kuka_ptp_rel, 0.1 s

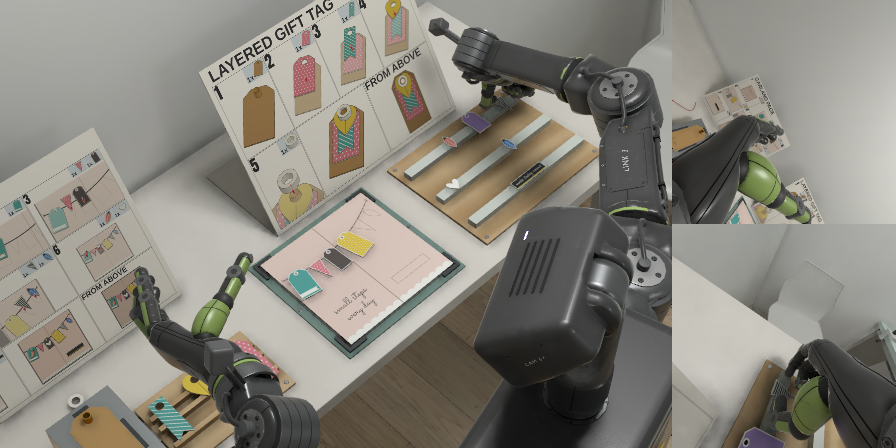R joints 97 68 -116 58 -116 75 -76, 453 -697 22, 8 -3 -100, -24 -97 1, 14, tips 17 26 106, 17 68 108, 6 43 74, -10 40 66, -21 39 60. L joints 75 43 -18 138 56 -91 149, 417 129 456, 52 -85 5, -83 -48 27, 96, tips 15 12 123, 21 -106 124, 4 -106 125, -13 -107 122, -28 -104 102. Torso joints 331. Base. Camera -157 639 1389, 39 -52 -76, -84 -55 -5

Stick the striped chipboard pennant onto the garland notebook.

R: PTP_REL {A1 0.08, A2 0.12, A3 0.01, A4 0.32, A5 -0.10, A6 0.14, A7 0.16}
R: GRIP(14.3)
